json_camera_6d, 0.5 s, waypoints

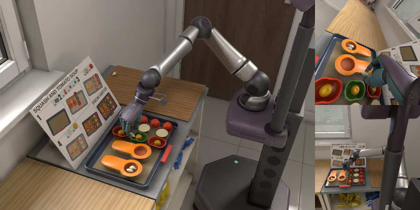R -105 116 1437, -5 79 61, -69 41 -59, 3, tips 15 34 124, 16 60 125, 6 44 71, -10 41 63, -22 40 57. Base. Camera 1080, 1 -78 -63
{"arm": {"position": [-0.105, 0.116, 1.437], "rotation": [0.721, 0.446, -0.531, -0.692, 0.412, -0.593], "gripper": 0.003, "thumb": [0.015, 0.034, 0.124], "index": [0.016, 0.060, 0.125], "middle": [0.006, 0.044, 0.071], "ring": [-0.010, 0.041, 0.063], "little": [-0.022, 0.040, 0.057]}, "base": [0.000, 0.000, 0.000]}

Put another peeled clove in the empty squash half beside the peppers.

{"arm": {"position": [-0.075, 0.166, 1.392], "rotation": [0.931, 0.242, -0.274, -0.364, 0.544, -0.756], "gripper": 0.000, "thumb": [0.015, 0.038, 0.123], "index": [0.016, 0.057, 0.124], "middle": [0.006, 0.044, 0.071], "ring": [-0.010, 0.041, 0.063], "little": [-0.021, 0.040, 0.056]}, "base": [0.000, 0.000, 0.000]}
